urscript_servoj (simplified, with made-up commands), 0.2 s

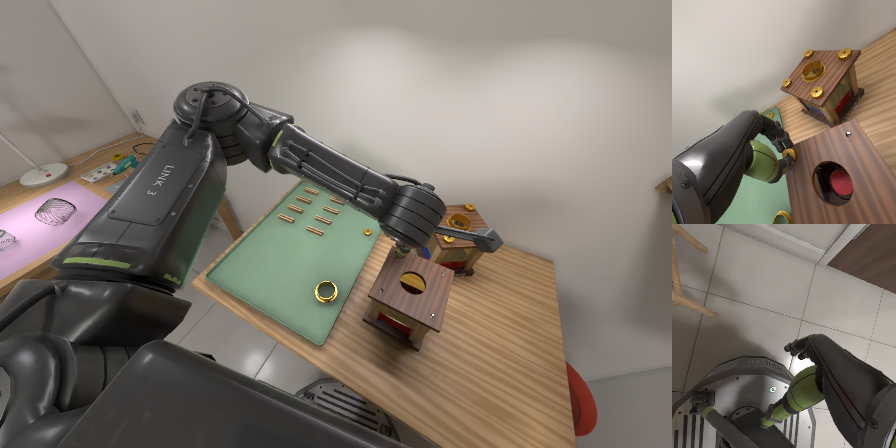R joints -35 14 -5 41 -92 8 -134, -63 -312 445, 37 52 -77, -37 -67 -64, 96, tips 15 -12 123, 21 106 124, 4 106 125, -13 107 122, -28 104 102. L joints 103 15 -101 118 61 -86 105, 412 -19 1027, 0 0 -100, -100 2 0, 10, tips 14 -35 123, 24 -59 124, 6 -60 124, -10 -42 56, -22 -41 51. Torso joints 457. Base. Head 19 48. Camera 95 24 1424, 63 22 -74, 32 -95 0
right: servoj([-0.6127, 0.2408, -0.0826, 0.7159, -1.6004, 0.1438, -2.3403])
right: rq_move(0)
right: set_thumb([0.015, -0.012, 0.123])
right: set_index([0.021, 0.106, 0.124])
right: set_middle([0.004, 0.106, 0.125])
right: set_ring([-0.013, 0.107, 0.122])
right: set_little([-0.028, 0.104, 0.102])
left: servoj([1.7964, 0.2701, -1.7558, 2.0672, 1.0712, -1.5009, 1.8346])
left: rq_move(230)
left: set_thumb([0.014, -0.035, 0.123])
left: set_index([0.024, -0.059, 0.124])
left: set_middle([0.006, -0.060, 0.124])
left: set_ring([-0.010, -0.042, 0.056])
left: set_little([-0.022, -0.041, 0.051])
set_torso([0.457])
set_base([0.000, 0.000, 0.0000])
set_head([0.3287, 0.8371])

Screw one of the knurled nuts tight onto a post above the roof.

left: servoj([1.7955, 0.2775, -1.7577, 2.0710, 1.0685, -1.4995, 1.8327])
left: rq_move(253)
left: set_thumb([0.017, -0.051, 0.118])
left: set_index([0.022, -0.053, 0.122])
left: set_middle([0.005, -0.053, 0.121])
left: set_little([-0.021, -0.041, 0.051])
